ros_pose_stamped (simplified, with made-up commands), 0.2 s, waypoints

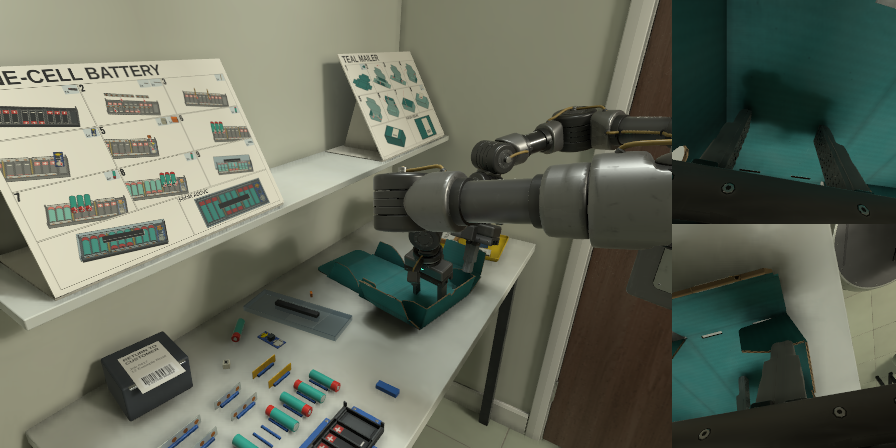R 513 -41 77, -8 26 -96, -100 -8 6, 0. L 550 62 18, 6 -24 -97, 100 8 5, 64. Base. Camera -9 839 613, 70 -59 -39, -64 -77 0
right_pose: {position: {x: 0.5127, y: -0.0415, z: 0.0773}, orientation: {x: -0.724, y: 0.676, z: 0.119, w: 0.070}}
right_gripper: {position: 0.0000}
left_pose: {position: {x: 0.5497, y: 0.0621, z: 0.0180}, orientation: {x: 0.676, y: 0.726, z: -0.067, w: 0.106}}
left_gripper: {position: 0.0637}
base: {forward: 0.0000, left: 0.0000, turn_left: 0.000}

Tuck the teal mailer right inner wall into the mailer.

right_pose: {position: {x: 0.5230, y: -0.0426, z: 0.0687}, orientation: {x: -0.722, y: 0.678, z: 0.119, w: 0.064}}
left_pose: {position: {x: 0.5495, y: 0.0629, z: 0.0022}, orientation: {x: 0.678, y: 0.724, z: -0.057, w: 0.112}}
left_gripper: {position: 0.0641}
base: {forward: -0.0001, left: 0.0000, turn_left: 0.000}
